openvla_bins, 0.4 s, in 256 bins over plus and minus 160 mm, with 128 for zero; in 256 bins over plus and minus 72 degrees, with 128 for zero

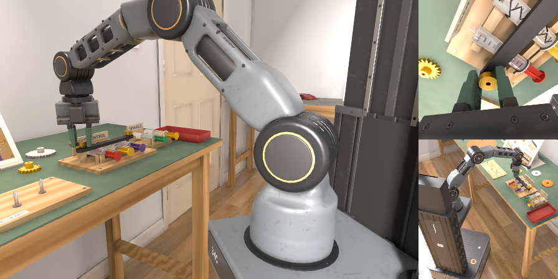R -331 4 753, -1 97 24, 95 -6 30, 25. Base. Camera 259, 1 -97 -24

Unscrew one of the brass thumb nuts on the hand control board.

128 129 128 128 87 118 109 128 128 128
